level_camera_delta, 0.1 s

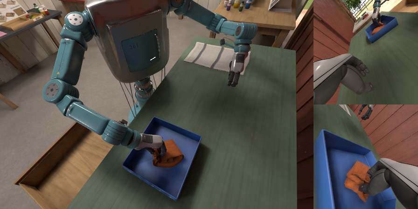R -55 597 227, 13 98 -14, 99 -12 8, 4, tips 12 31 125, 21 49 125, 2 50 126. L 319 523 548, 0 100 0, 24 0 97, 32, tips 15 -23 124, 21 -70 125, 4 -70 125. Base. Camera 1437, -8 77 63, 99 10 0

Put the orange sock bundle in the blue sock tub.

R497500499500500500523t503490499i500522501m502520500 L500500500500500500501t500500500i500500500m500500500 B500500500
